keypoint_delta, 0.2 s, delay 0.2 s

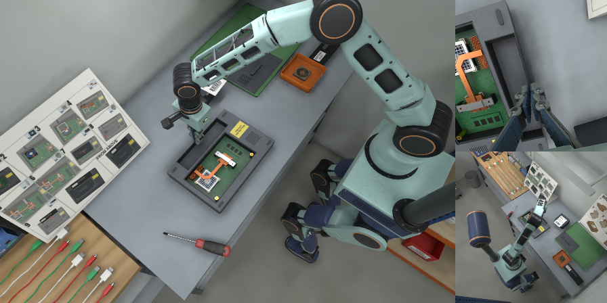R -98 843 472, 0 100 0, -80 0 60, 2. Base. Camera 884, 0 89 45, 100 0 0

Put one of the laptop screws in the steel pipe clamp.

R511500522496500503504500500 B500500500
